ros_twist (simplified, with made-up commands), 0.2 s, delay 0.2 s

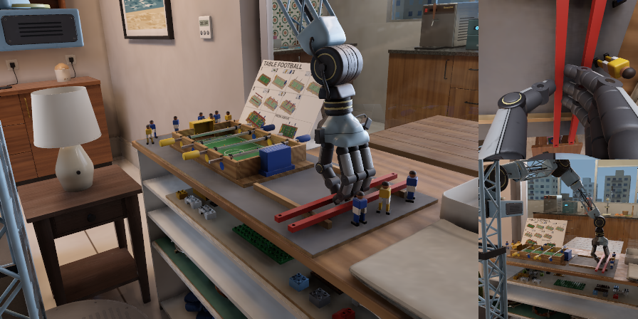R 641 -465 47, 1 -9 -100, 7 -99 9, 7, tips 0 -15 175, 30 15 178, 0 16 178, -30 16 178. Base. Camera 53 -1098 420, 44 84 -32, 88 -48 -6

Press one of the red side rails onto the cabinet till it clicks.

twist: {linear: {x: -0.049, y: 0.159, z: 0.160}, angular: {x: 0.04, y: 0.02, z: 0.58}}
gripper: {position: 0.000}
thumb: {thumb_x: 0.000, thumb_y: 0.000, thumb_z: 0.000}
index: {index_x: 0.000, index_y: 0.000, index_z: 0.000}
middle: {middle_x: 0.000, middle_y: -0.001, middle_z: 0.005}
ring: {ring_x: 0.000, ring_y: 0.000, ring_z: 0.000}
cmd_vel: {linear: {x: 0.000, y: 0.000}, angular: {z: 0.00}}
